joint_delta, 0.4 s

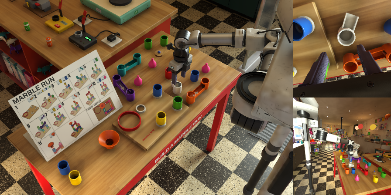R joints 95 92 -102 108 -92 78 29, 594 -314 113, 0 0 -100, -27 -96 0, 56. Torso joints 666. Base. Camera 239 679 1145, 31 -59 -74, -89 -46 0

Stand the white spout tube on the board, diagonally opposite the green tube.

R489479480461482485755500 B500500500
